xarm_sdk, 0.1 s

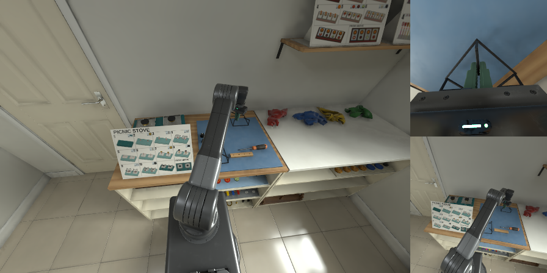R 720 -345 87, 0 0 -100, 72 70 0, 4. Base. Head -6 46. Camera -86 -12 759, 69 -7 -72, -11 -99 0
arm.set_servo_cartesian([719.9, -345.3, 87.4, -180.0, 0.1, 134.1])
arm.set_gripper_position(34)
base.move(0.0, 0.0, 0.0)
head.move(-6.2, 45.9)

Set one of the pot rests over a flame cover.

arm.set_servo_cartesian([721.5, -295.3, 102.6, -179.9, 0.0, 134.6])
arm.set_gripper_position(0)
base.move(0.0, 0.3, 0.0)
